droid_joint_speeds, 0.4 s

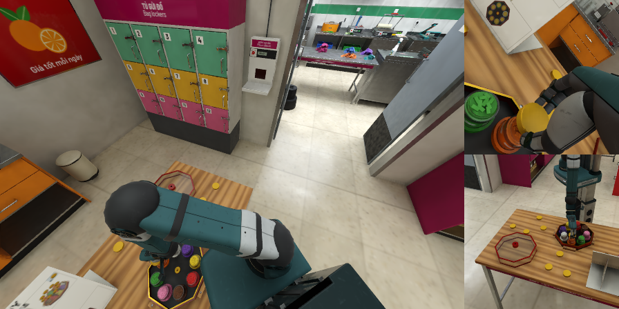R joints -61 52 126 -35 0, 270 406 102, 0 0 -100, 49 87 1, 42, tips 15 18 124, 21 75 125, 4 74 125. Torso joints 819. Base. Head -25 48. Camera 12 139 949, 61 -28 -74, -42 -91 0

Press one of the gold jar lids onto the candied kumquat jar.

[0.00, 0.03, 0.01, -0.04, 0.00, 0.72, 0.000, 0.000, 0.000, 0.000, 0.000, 0.000, 0.000, 0.000, 0.000, 0.000, 0.000, 0.000, 0.000, 0.00, 0.00]
